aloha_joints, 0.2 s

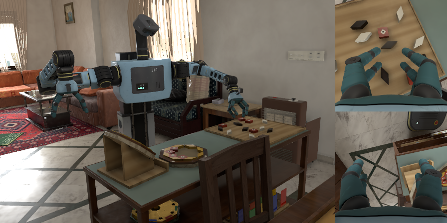R joints 130 98 -104 112 -85 115 106, 337 -464 1061, 0 0 -100, 0 100 0, 112, tips 19 -66 131, 19 66 131, -19 66 131, -19 -66 131. L joints 93 132 -107 129 -88 44 -107, 336 462 909, 59 -14 -80, -18 -98 5, 43, tips 19 30 131, 19 -30 131, -19 -30 131, -19 30 131. Torso joints 673. Base. Camera 1610 -652 1342, -87 44 -24, 46 89 -4
[1.629, 2.300, -1.875, 2.251, -1.536, 0.774, -1.872, 0.39, 0.019, 0.030, 0.131, 0.019, -0.030, 0.131, -0.019, -0.030, 0.131, -0.019, 0.030, 0.131, 2.268, 1.713, -1.820, 1.958, -1.484, 2.016, 1.848, 1.00, 0.019, -0.066, 0.131, 0.019, 0.066, 0.131, -0.019, 0.066, 0.131, -0.019, -0.066, 0.131, 0.673, 0.000, 0.000, 0.000]

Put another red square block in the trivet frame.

[1.662, 2.429, -1.863, 2.119, -1.360, 0.864, -2.209, 0.39, 0.019, 0.030, 0.131, 0.019, -0.030, 0.131, -0.019, -0.030, 0.131, -0.019, 0.029, 0.131, 2.269, 1.711, -1.819, 1.958, -1.484, 2.017, 1.849, 1.00, 0.019, -0.066, 0.131, 0.019, 0.066, 0.131, -0.019, 0.066, 0.131, -0.019, -0.066, 0.131, 0.673, 0.000, 0.000, 0.000]
